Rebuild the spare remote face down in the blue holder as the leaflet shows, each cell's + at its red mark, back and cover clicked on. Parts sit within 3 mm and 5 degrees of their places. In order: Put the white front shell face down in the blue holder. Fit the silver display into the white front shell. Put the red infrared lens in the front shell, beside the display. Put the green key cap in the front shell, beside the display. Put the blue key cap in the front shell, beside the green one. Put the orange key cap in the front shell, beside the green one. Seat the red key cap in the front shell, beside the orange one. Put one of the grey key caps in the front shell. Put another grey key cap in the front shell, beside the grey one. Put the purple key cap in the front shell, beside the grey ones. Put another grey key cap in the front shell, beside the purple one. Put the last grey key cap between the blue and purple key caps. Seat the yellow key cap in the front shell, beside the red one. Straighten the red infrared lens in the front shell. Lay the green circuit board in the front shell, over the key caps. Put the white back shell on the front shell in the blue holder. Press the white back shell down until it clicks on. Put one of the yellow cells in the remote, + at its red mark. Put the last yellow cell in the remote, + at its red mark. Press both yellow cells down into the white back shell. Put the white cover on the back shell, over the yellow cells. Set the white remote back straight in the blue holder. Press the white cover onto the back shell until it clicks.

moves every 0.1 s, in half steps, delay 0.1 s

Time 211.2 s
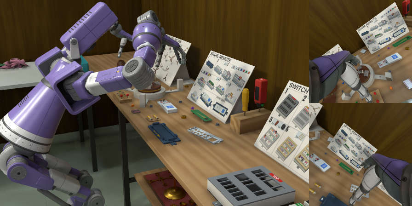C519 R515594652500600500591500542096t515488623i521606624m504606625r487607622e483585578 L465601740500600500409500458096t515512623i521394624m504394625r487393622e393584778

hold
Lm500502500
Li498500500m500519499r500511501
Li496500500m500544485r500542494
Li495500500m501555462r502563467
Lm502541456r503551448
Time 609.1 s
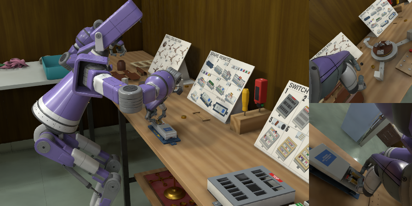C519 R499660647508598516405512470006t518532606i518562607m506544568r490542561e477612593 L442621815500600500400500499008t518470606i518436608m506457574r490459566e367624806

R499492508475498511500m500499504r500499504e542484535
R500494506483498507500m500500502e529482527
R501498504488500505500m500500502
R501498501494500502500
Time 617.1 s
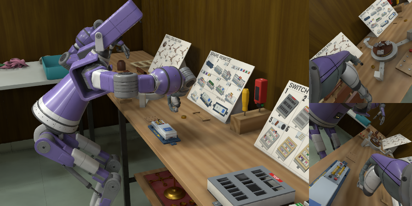C519 R518652651500600500465500594000t518541602i520551605m507546561r490544554e469599588 L444621815500600499400500500096t515509624i523399625m506397625r490459566e368623807

R454464460t499495502i500505503 L585514481500510500500t500487500i500511500m500512500e544480544
R430466436500502500500m500499503r500500502 L609518476500516500500t500495500i500505500m500505500e567470558
R413476422500504500500t500501500i499499500m500498506r500498504 L623518474501518499500t500495500i500503500m500505500e578466562
R402484413t500498502i499501501m499498515r500496512 L628520473500518497500t500495500m500502500e588464558
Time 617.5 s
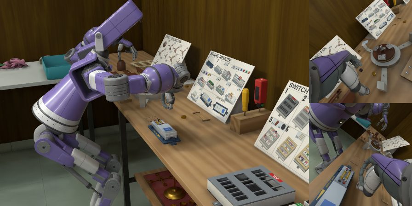C519 R508645641501600500467500594000t517536604i520555607m507545561r490544554e453603581 L462624811499600499400500509071t515496624i523412626m506409625r490459566e381617818

R398484409499504501500i499500501 L631520473500516497500t500491500i500503500m500504499r500500498
R398484409500504503500t500499503i499501502e379546484 L631520473500516497500t500499500i501500500m500501500r500501500
R401484412500504503500i500499501m500500502e383532494 L628520473500518497500t500502500i501500500m500501500r500500501e610468537
R399486413t500502501e386524504 L628522473500518497500i500499500
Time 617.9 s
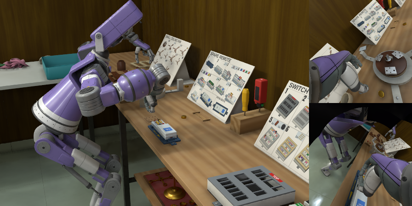C519 R487642623502600501470500595000t517536606i519555608m506544574r490540566e428613577 L489628805500600499402500521063t515491624i524413626m506412625r490460565e403609827

R398486411497502503500t500503500i500499500e391516513 L629520474500516497500
R402484413499504501500t500504500e393494517 L631518473500516497500
R407486416500504503500i499499500e399472525 L629520474500518497500e571490502
R421488428t501503500e418462525 L631522473500518497500e625486488
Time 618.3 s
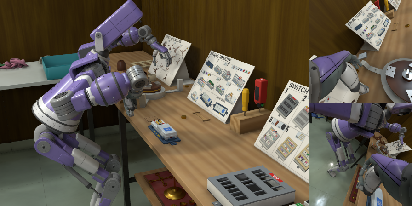C519 R466639605502600500473500596000t517539606i519554608m506544574r490540566e405613581 L515633799500600499406501533066t515493624i523413626m506413625r490459566e428604829

R442488450499502501500t501504497i501495497e443464521 L632518474501518499500
R468494470t502512492i503488491m500500497r500501498e467474514 L632520471501516499500
R485498486t503519486i504481485r500500497 L625518475502516496500
R496500496500500503500t502515490i503486489m500500497r500500497 L600516481500514497500
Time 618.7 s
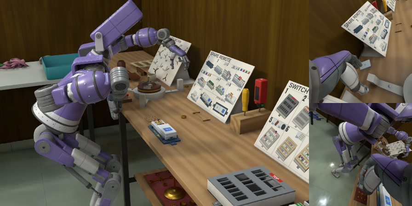C519 R456637596501600500474500597000t518542605i519552607m506544572r490540565e397608585 L542637793500600499411501545066t515493624i523413626m506413625r490459566e453602822

Rt502510493i503490493m500500497r500500497 L572510487500510497500
Rt501505496i501495496m500500497r500500497 L542504493
Rt501500499i501499499m500500497r500500497 L519502497
Rt500498500i500502500m500500497r500501497
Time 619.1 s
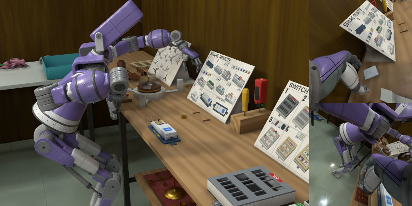C519 R455637596500600500474500597000t518542604i519551607m506544569r490540561e397607584 L555639790501600499414501550066t515493624i523413626m506413625r490459566e463602817

Rm500500497
Rm500501498r500501499
Rt501503498i501496498m500500501r500501501
Rt502512493i503488493r500500501
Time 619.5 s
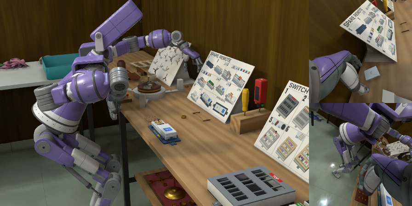C519 R455637596500600500474500597000t518540604i520553607m506544566r490542559e397607584 L555639791502600499414502550066t515493624i523413626m506413625r490459566e463602817

Rt503519487i504482486m500500501r500501500 L504504499
Rt502515491i503487490m500500497r500501497 L512510495
Rt502510494i503491494 L522520491
Rt501505497i502495497m500500497 L529530488503502500500
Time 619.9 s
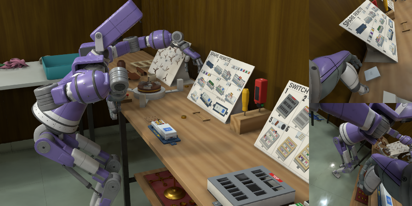C519 R455637596500600500474500597000t518542604i519552606m507544564r490543557e397607584 L558641790502600499413502550066t515493624i523413626m506413625r490459566e465603816

Rt500500499i501499499m500500497r500501498 L531536481
Rt500497501i500502501m500501498r500501498 L530540476
Rm500501501r500500501 L523544474499502499500
Rm500500503r500499503 L516546473499504499500
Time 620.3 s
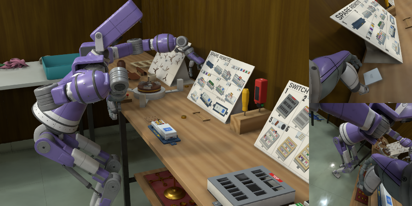C519 R455637596500600500474500597000t518539605i520553607m506545562r490543555e397607584 L563649785502600500414502552066t515493624i523413626m506413625r490459566e471606812

Rt501508496i501493495m500499504r500498504 L510544478500512500500
Rt502516490i503485489 L507544483500520500500
Rt503519486i504483486m500501500r500500499 L503534492500520500500
Rt502515490i503486490m500500497r500501497 L500524497500516500500
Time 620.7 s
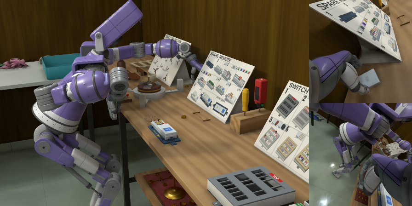C519 R455637596500600500474500597000t518542604i520551605m507544566r490542558e397607584 L565658782501600499421501561066t515493624i523413626m506413625r490459566e474611809

Rt502510494i503491494m500500497 L500510500
Rt501505497i502495497m500500497r500501498
Rt501500499i501500500m500501497r500501498
Rt500497501i500503502m500501498 L500500500
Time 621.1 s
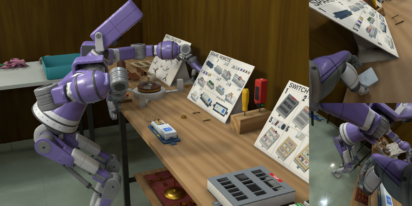C519 R455637596500600500474500597000t518541604i522551606m507545562r490543555e397607584 L565659782501600499423502563066t515493624i523413626m506413625r490459566e474612808

Rt500497501m500500502r500500501 L500502500
Rm500499504r500499504 L501512501
Rt501507496i501493495m500499505r500498505 L501526501
Rt502516490i503485489r500499503 L501534501
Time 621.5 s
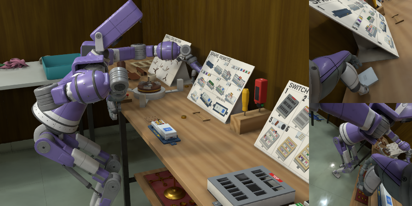C519 R455637596500600500474500597000t518540604i521552607m507544565r490542558e397607584 L565661782501600499423502563066t515493624i523413626m506413625r490459566e475613808

Rt503519487i503482486m500501500r500500499 L500536503
Rt502514491i502487491m500500497 L500526503e501506499
Rt502510494i502491494m500500497r500501497 L500520500e501502499
Rt502505497i502495497m500500497
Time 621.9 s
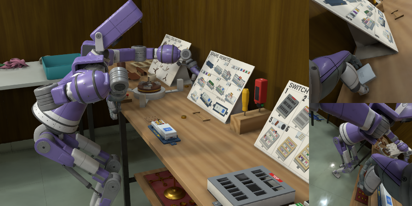C519 R455637596500600500474500597000t517541604i519551606m507544563r490542557e397607584 L565667782501600499423502563066t515493624i523413626m506413625r490459566e475615808

Rt501500500i501500500m500501497r500501498 L500504500
Rt500497501i499503501m500501498r500501498
Ri498503501m500500502r500500501
Rm500499504r500499503 Lt500497500i500502500m500503500
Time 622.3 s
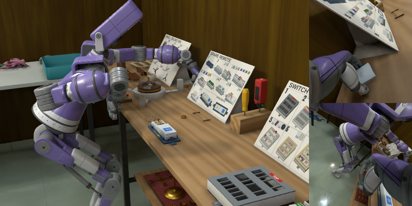C519 R455637596500600500474500597000t517539604i520554607m507545561r490544555e397607584 L565668782501600499423502563066t515493624i523413626m506413625r490459566e475615808

Rt501508496i501492496m500499505r500498504 Lt500495500i500504500m500505500
Rt503516490i503485489 Lt500495500i500504500m500505500
Rt500500502i499501502m500500510r500498509 Lt500495500i500504500m500505500
Lt500496500i500504500m500505500
